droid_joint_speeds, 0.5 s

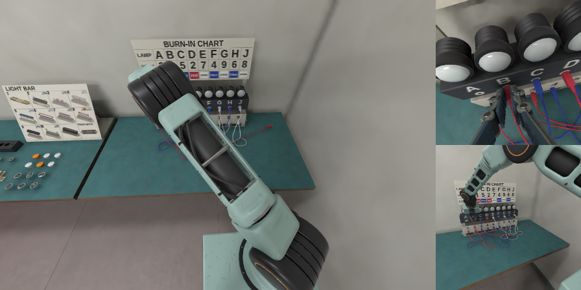R joints -44 53 -17 69 -19 30 53, 711 354 169, 61 -1 -79, -1 -100 1, 11. Torso joints 356. Camera -3 130 708, 64 -4 -77, -6 -100 0

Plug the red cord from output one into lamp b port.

[-0.01, 0.01, -0.01, -0.01, 0.00, 0.00, 0.02, 0.78, 0.000]
